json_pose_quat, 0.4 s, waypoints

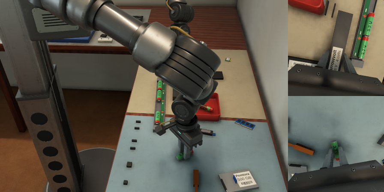R 391 -328 19, 0 0 -100, -43 90 0, 17. L 448 92 18, -6 -30 -95, -98 18 0, 41. Base. Camera 225 -989 779, 5 79 -61, 99 -10 -4
{"right": {"position": [0.391, -0.328, 0.019], "rotation": [0.000, -0.219, 0.976, 0.001], "gripper": 0.017}, "left": {"position": [0.448, 0.092, 0.018], "rotation": [0.120, 0.631, -0.760, 0.099], "gripper": 0.041}, "base": [0.000, 0.000, 0.000]}

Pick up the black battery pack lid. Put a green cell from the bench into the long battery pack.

{"right": {"position": [0.389, -0.320, 0.059], "rotation": [0.000, -0.202, 0.979, 0.001], "gripper": 0.000}, "left": {"gripper": 0.038}}
